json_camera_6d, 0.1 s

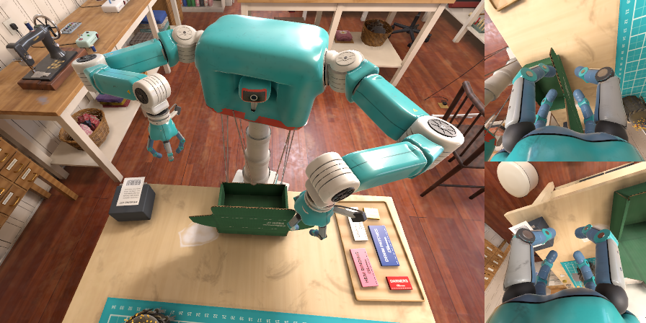R -237 -30 716, -4 71 71, 43 65 -63, 43, tips 0 -28 123, 28 0 123, 0 28 123, -28 0 123. L 161 151 562, 3 58 82, 42 73 -53, 43, tips 0 28 123, 28 0 123, 0 -29 123, -29 0 123. Base. Camera 1683, -2 -58 -81
{"right": {"position": [-0.237, -0.030, 0.716], "rotation": [0.903, -0.277, 0.329, 0.428, 0.651, -0.627], "gripper": 0.043, "thumb": [0.000, -0.028, 0.123], "index": [0.028, 0.000, 0.123], "middle": [0.000, 0.028, 0.123], "ring": [-0.028, 0.000, 0.123]}, "left": {"position": [0.161, 0.151, 0.562], "rotation": [0.907, -0.358, 0.220, 0.419, 0.735, -0.533], "gripper": 0.043, "thumb": [0.000, 0.028, 0.123], "index": [0.028, 0.000, 0.123], "middle": [0.000, -0.029, 0.123], "ring": [-0.029, 0.000, 0.123]}, "base": [0.000, 0.000, 0.000]}

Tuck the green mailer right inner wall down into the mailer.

{"right": {"position": [-0.237, -0.029, 0.716], "rotation": [0.903, -0.277, 0.329, 0.428, 0.651, -0.627], "gripper": 0.043, "thumb": [0.000, -0.027, 0.123], "index": [0.028, 0.000, 0.123], "middle": [0.000, 0.029, 0.123], "ring": [-0.028, 0.000, 0.123]}, "left": {"position": [0.161, 0.152, 0.562], "rotation": [0.907, -0.358, 0.220, 0.419, 0.735, -0.533], "gripper": 0.043, "thumb": [0.000, 0.028, 0.123], "index": [0.028, 0.000, 0.123], "middle": [0.000, -0.028, 0.123], "ring": [-0.029, 0.000, 0.123]}, "base": [0.003, 0.001, -0.013]}
